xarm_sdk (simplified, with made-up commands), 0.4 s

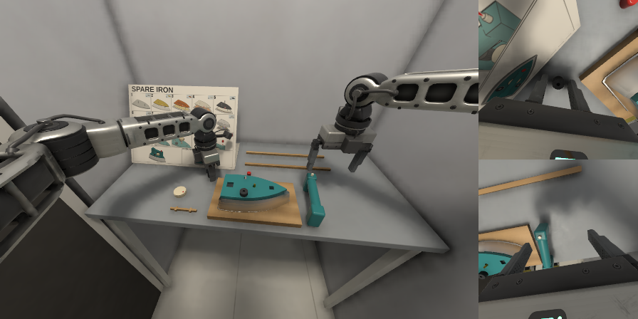R 499 -226 113, 0 0 -100, 3 -100 0, 110. L 543 150 12, -1 0 -100, -86 -51 0, 40. Base. Camera 126 8 412, 79 7 -61, 9 -100 0
right.set_servo_cartesian([498.8, -225.6, 113.0, 179.8, 0.1, 1.8])
right.set_gripper_position(848)
left.set_servo_cartesian([543.3, 150.2, 12.1, 179.8, 0.3, -59.5])
left.set_gripper_position(306)
base.move(0.0, 0.0, 0.0)

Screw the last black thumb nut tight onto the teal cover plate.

right.set_servo_cartesian([499.3, -225.4, 112.9, 179.8, 0.1, 1.8])
left.set_servo_cartesian([543.4, 150.3, 12.6, 179.8, 0.3, -59.5])
left.set_gripper_position(121)
base.move(-0.1, 0.0, 0.0)
